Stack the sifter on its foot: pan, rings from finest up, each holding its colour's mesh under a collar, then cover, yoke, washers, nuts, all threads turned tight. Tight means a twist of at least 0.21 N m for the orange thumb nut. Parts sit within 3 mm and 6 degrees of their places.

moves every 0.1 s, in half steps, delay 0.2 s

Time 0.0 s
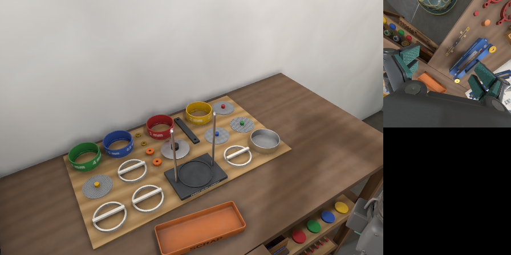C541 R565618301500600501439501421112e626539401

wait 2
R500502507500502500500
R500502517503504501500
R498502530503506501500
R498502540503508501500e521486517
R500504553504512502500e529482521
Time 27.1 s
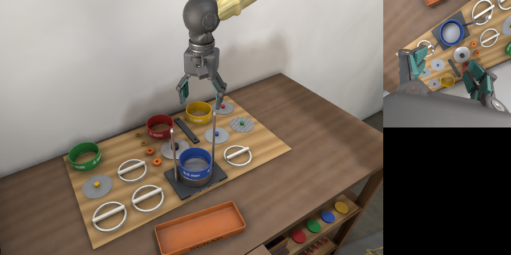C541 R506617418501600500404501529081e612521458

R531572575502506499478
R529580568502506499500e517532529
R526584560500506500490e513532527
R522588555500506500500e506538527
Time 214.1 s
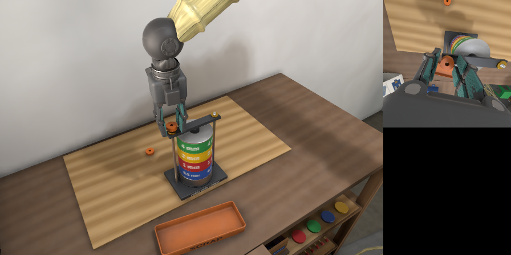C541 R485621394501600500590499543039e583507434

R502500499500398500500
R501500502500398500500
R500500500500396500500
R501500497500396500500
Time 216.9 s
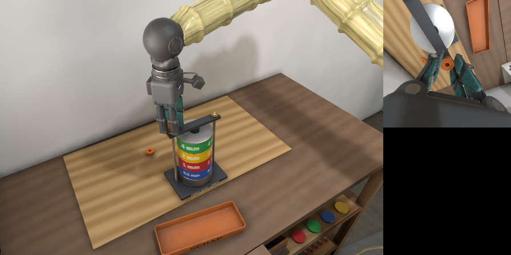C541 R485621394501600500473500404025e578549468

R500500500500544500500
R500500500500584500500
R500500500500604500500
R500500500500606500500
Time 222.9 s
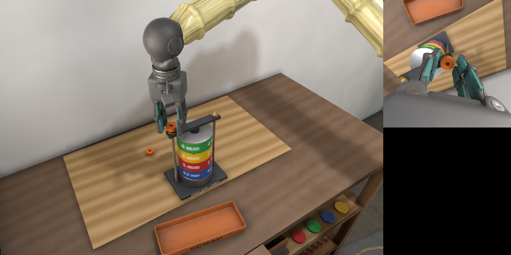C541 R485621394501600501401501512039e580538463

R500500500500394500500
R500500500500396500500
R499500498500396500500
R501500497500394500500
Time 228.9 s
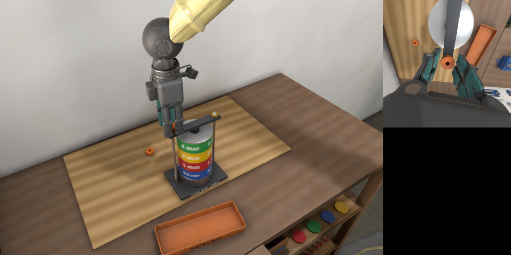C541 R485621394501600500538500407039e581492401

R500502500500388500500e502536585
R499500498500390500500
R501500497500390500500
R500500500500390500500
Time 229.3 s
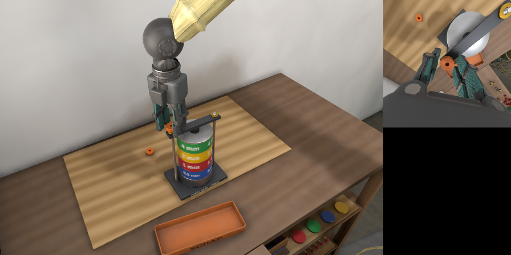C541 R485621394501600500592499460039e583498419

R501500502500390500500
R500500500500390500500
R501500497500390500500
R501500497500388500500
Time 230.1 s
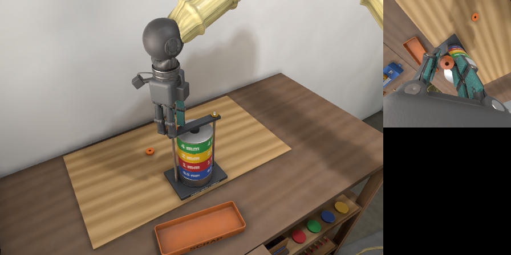C541 R485621394501600501530499596039e582519449

R500500500500390500500
R500500500499392498500
R500500500500394500500
R502502499500394500500
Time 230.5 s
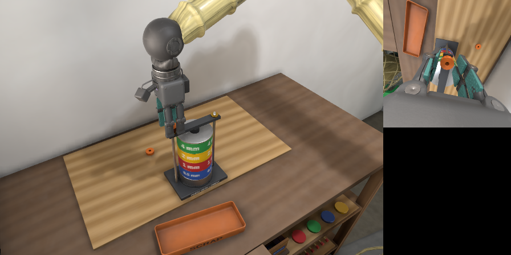C541 R485621394501600501441500581039e581532459

R502500499500394500500
R499500498500396500500
R499500498500396500500
R502500499500394500500
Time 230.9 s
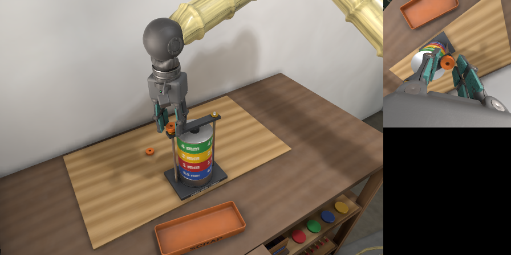C541 R485621394501600500403501523039e580538463

R502500499500394500500
R502500499500394500500
R499500498500394500500
R499500498500396500500
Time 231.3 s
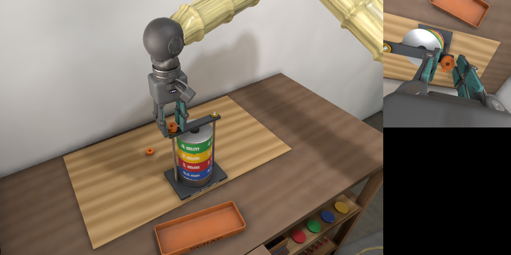C541 R485621394501600500415501447039e579545466

R500500500500396500500
R502500499500394500500
R501500497500394500500
R501500497500422500500
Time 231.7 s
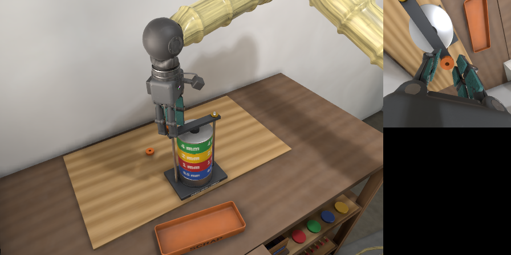C541 R485621394501600500478500402039e578551469

R499500498500464500500
R500500500
hold
R502498499500502500475
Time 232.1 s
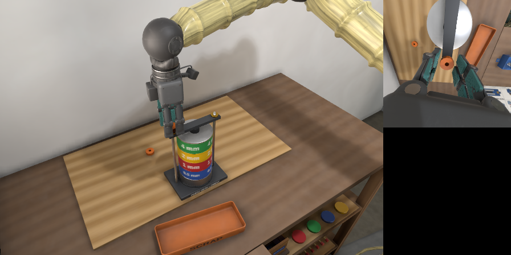C541 R485621394501600500533500406039e577554470

hold
hold
hold
R499500498
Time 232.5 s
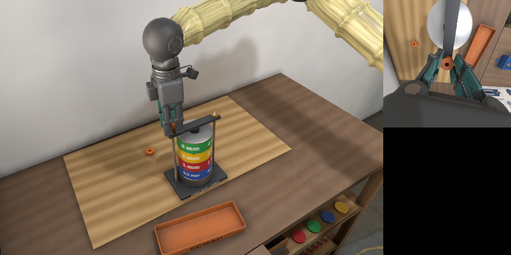C541 R485621394501600500533500406026e577554470

R499500498500526500500
R499500498500568500500
R499500498500594500500
R500500500502602499500
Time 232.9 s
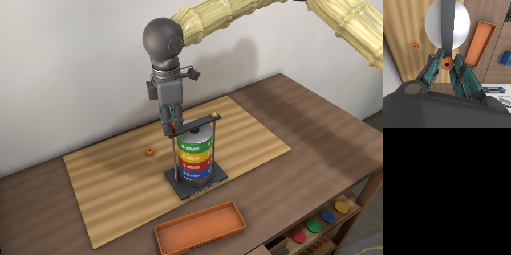C541 R485621394501600500519500402025e577554470

R500500500502604499500
R500500500502604499500
R500500500502602499500
R500500500502602499500
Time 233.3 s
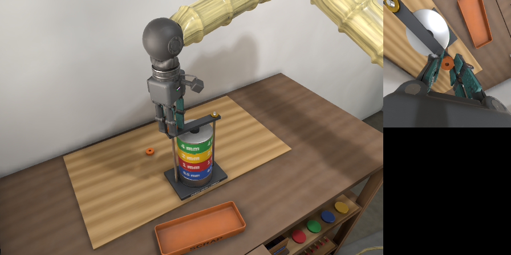C541 R485621394501600500445500416025e578548468

R500500500502604499500
R500500500502606499500
R500500500502606499500
R500500500502608499500
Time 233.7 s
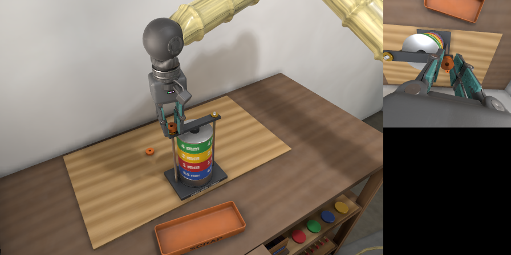C541 R485621394501600500402501479025e579542465

R501498502502608499500
R501498502502608499500
R501498502500608500500
R502498499500608500500
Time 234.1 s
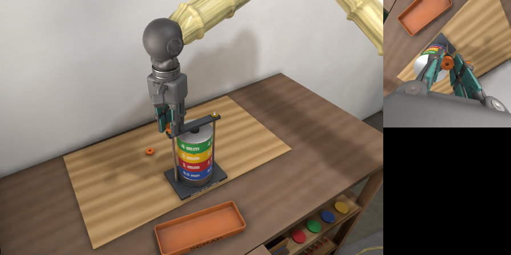C541 R485621394501600500417500556025e580535461

R502498499501608497500
R502498499501608497500
R502498499500608500500
R502498499500608500500
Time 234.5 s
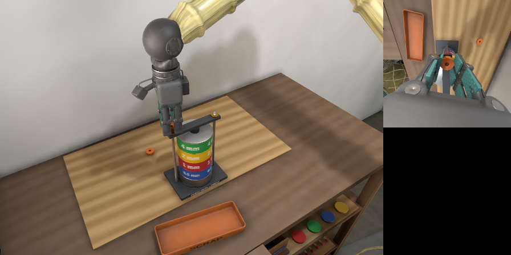C541 R485621394501600500484500599025e581526455

R502498499500608500500
R502498499500608500500
R502498499500608500500
R502498499500608500500
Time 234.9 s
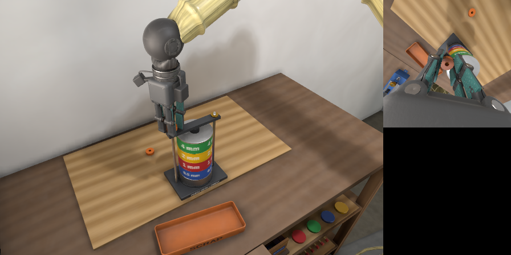C541 R485621394501600500561500579025e582517446

R501498497500608500500e502448428
R499496498500608500500
R499496498502608499500
R499496498502608499500
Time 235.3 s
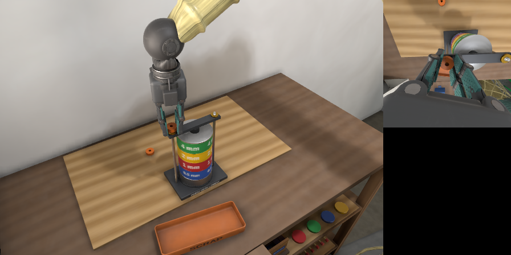C541 R485621394501600500600499509025e583506434

R499496498502606499500
R499496498502606499500
R499496498500594500500e494468412
R499496498500554500500
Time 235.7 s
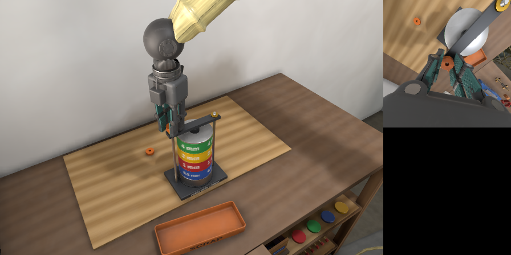C541 R485621394501600500576499435025e583497417

hold
R497496499500502500500
hold
hold
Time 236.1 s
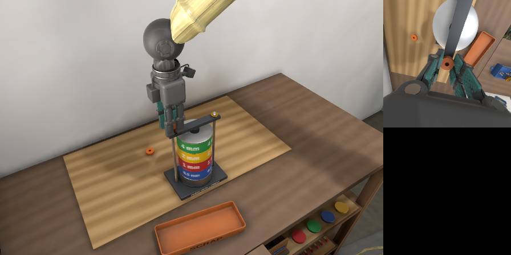C541 R485621394501600500549499413025e582493405

R497496499500498500523
hold
hold
hold
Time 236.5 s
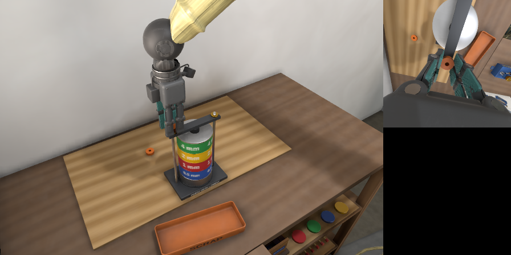C541 R485621394501600500548500412032e582493405

R502500499500488500500
R502500499500452500500
R502500499500420500500
R501502502500408500500
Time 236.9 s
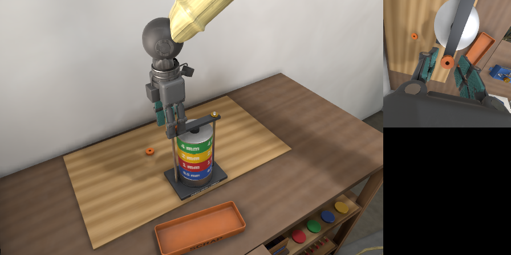C541 R485621394501600500562500421048e582494409

R500500500500406500500
R501500497500406500500
R501500497500408500500
R500500500500408500500
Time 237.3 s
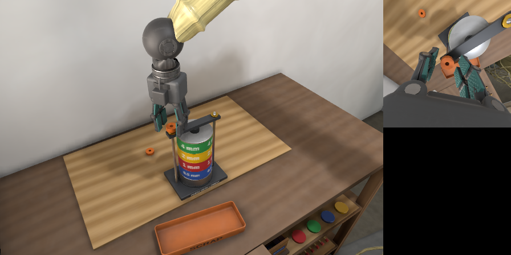C541 R485621394501600500596499472048e583499422

R500500500500420500500
R500500500500454500500
hold
hold
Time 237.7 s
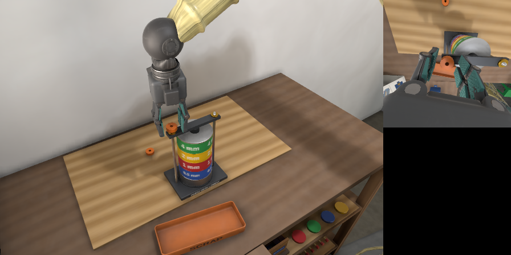C541 R485621394501600500594499534048e583509437

hold
R500474500500494500500
R498450501500484500500
R496440508500474500500
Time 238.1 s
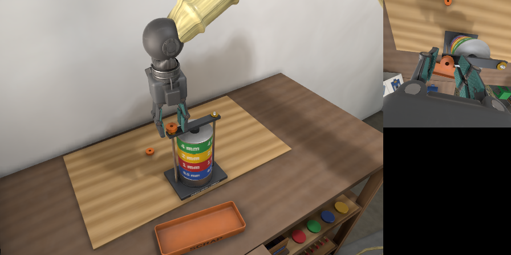C541 R485621394501600500594499535048e583509437

R488448515500468500500
R477466530500466500500
R469486540500464500500
R467508544499464498500
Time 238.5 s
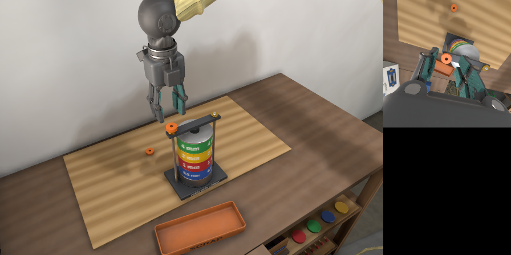C541 R483609397501600500584499554048e586509440

R469524543500464500500
R469536540500466500500
R471540536500466500500
R475542534501464502500
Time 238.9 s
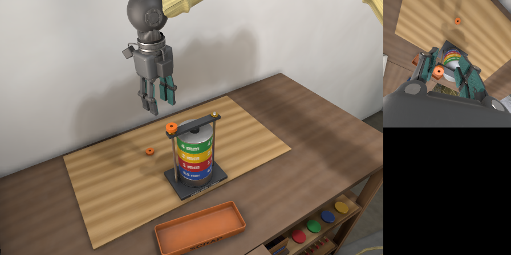C541 R476611406501600500567499574048e583517447

R476544533501464502500
R478546532501464502500
R479548529501464502500
R480550528500466500500
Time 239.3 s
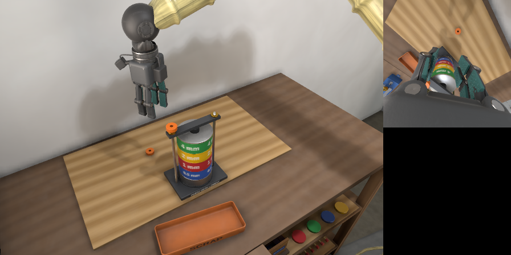C541 R470621414502600500544499590048e578525452

R482552527500466500500
R481552525501464502500
R481552522501464502500e480534509
R485554520500466500500e481534508
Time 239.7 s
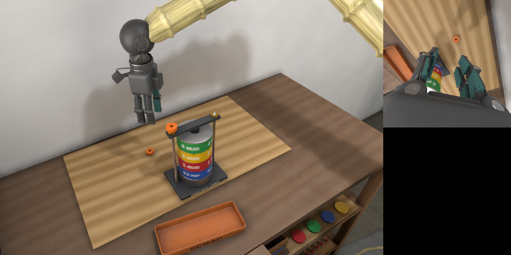C541 R466632420502600500519500598048e574535455

R485554520500466500500
R486556519501464502500
R488556518501464502500
R490558514500464500500
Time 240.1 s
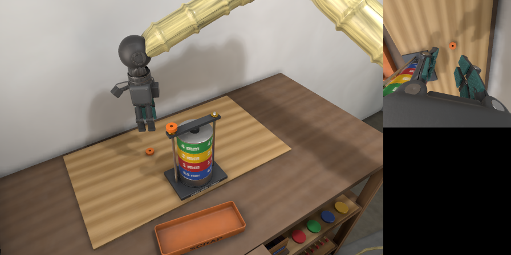C541 R462644425502600500492500600048e570543457

R491558511500464500500
R492560510501464502500
R496558508499468503500
R498548504498474501500
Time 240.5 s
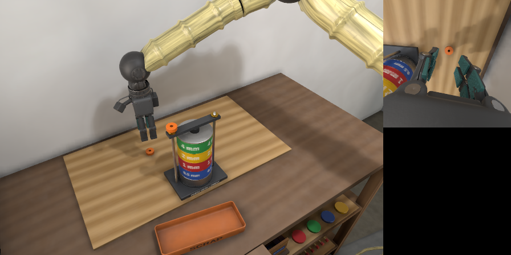C541 R460657428502600500465500594048e566551460

R500534500500484500500
R499518498500492500500
R501506497
hold
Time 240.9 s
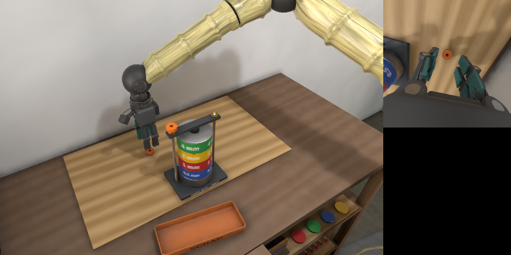C541 R460667429502600500450501587048e564558461

hold
hold
R500520500
R500542500
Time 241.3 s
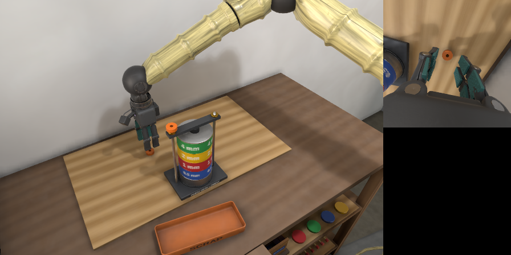C541 R460667429501600500449501586048e563559461

R500552500
R499546498
R501534497
R501520497501500502500
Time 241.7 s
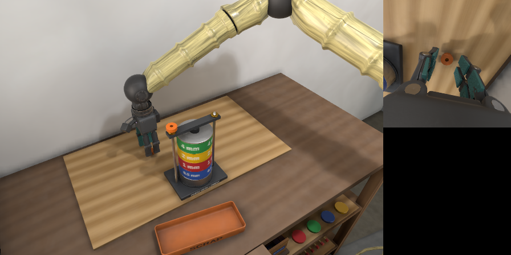C541 R459676429502600500450501586048e561562461

R502510499
R502506499
hold
hold
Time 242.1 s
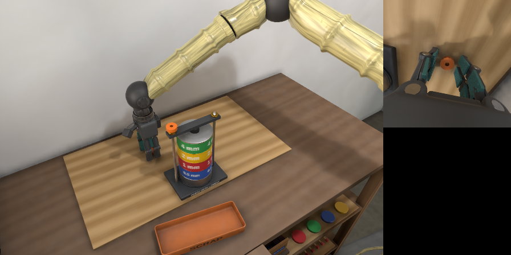C541 R460680429501600500450500586048e560565461

R500500500500500500467
hold
hold
hold
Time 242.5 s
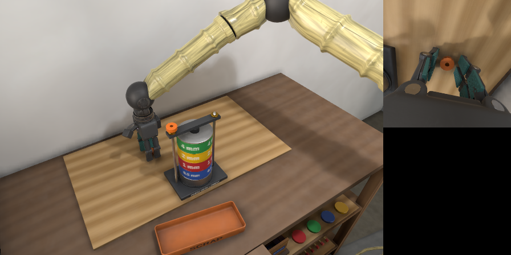C541 R460680429501600500450500586040e560565461

R501494497
R501470497500496500500
R502444499500490500500
R508426497500480500500
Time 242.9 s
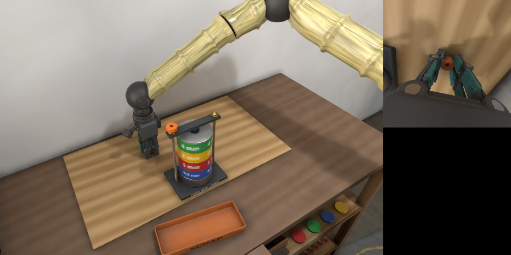C541 R460679429501600500449501586024e560565461

R513420494500470500500
R520420494502466499500
R525422490501464497500
R531424489499464498500
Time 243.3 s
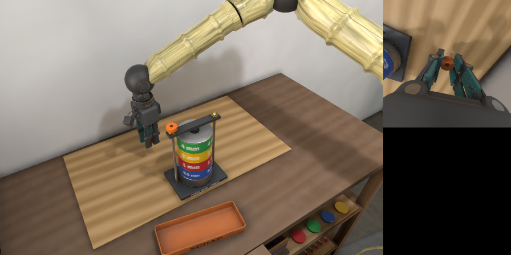C541 R461664428500600500435500576024e565559463

R535426488500466500500
R537428487500466500500
R539428486499464498500
R542430484501464497500e539470512
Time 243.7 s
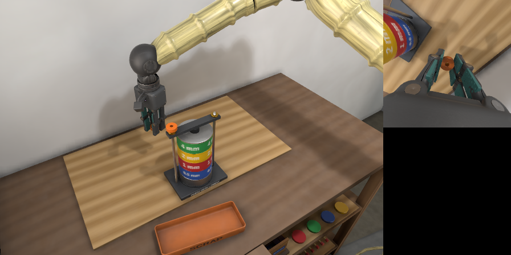C541 R468647426500600500417500556024e574552466

R547434483501464497500
R548434482499464498500
R549436484499464498500
R552438484502466499500
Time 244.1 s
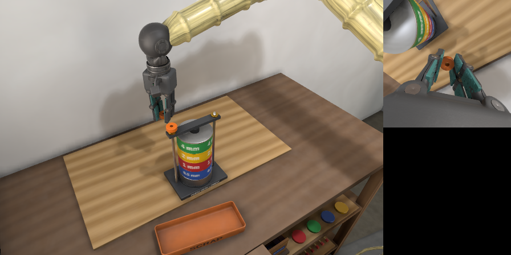C541 R478633423501600500405501532024e583547470

R554442480502466499500
R556442479499464498500
R559444480499464498500
R563450479499464498500
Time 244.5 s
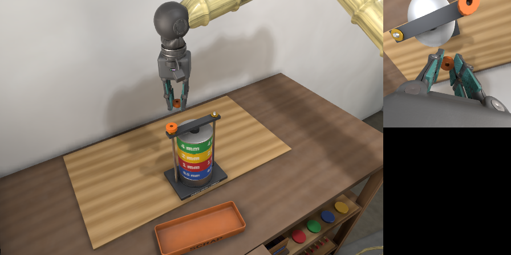C541 R489619419500600501400500506024e593543474

R566458477501464497500
R570470475501466497500
R570486475499466498500
R557518481499466498500
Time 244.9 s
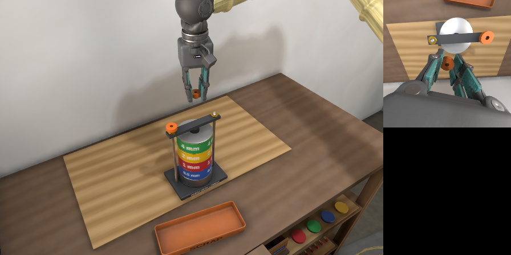C541 R503609415500600501402500479024e603542477

R538548489499468498500
R519552492501476497500
R507538496500488500500
R502520496500496500500
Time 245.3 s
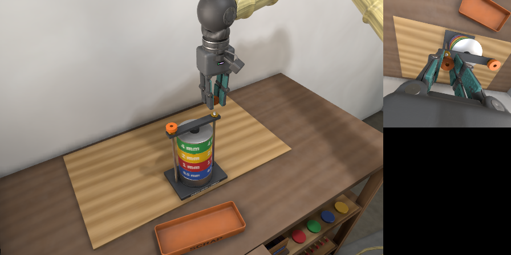C541 R514615411501600500410501456024e610546482

R502508499
hold
hold
hold
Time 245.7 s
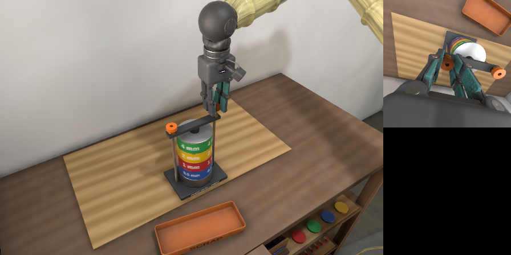C541 R514619411501600500412501453024e609548482

R502502499
R501506497
R499506498
R500504500
hold
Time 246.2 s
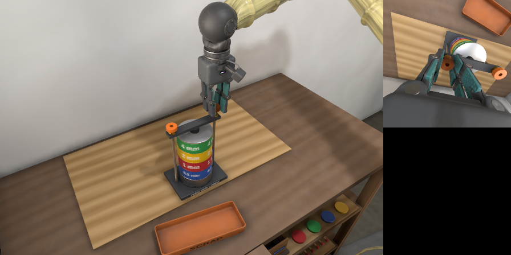C541 R514619411501600500412501453024e609549483

R502502499
hold
R499502498
R499502498
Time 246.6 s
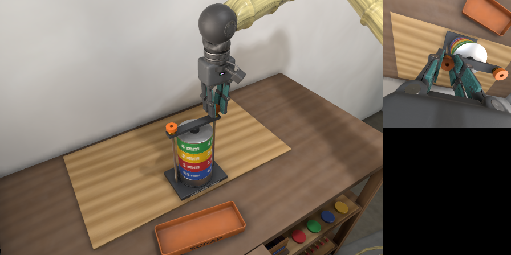C541 R514620411501600500412501453024e609549483

R501504497
hold
hold
hold
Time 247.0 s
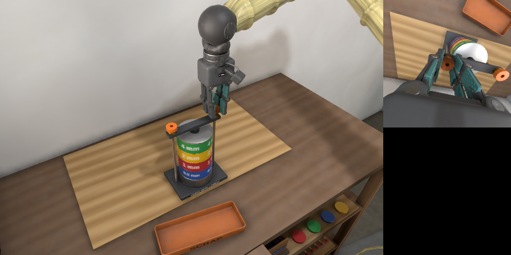C541 R514621411501600501412501453024e609549483

R500500500500506500500
R500500500500544500500
R500500500500584500500
R499500498500602500500
R499500498500606500500
